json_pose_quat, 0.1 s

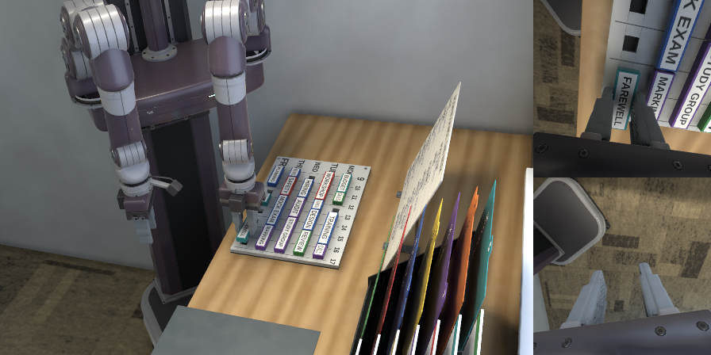R 317 -189 77, 0 0 -100, 90 -43 0, 42. L 364 32 33, 0 0 -100, 67 74 0, 24. Base. Camera 1584 -374 1106, -75 29 -59, 41 91 -8
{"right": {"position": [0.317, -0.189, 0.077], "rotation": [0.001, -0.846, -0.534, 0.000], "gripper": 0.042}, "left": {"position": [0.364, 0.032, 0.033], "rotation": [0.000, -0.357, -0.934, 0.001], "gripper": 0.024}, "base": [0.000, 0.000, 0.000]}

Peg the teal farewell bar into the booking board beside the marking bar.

{"left": {"position": [0.362, 0.032, 0.028], "gripper": 0.000}}
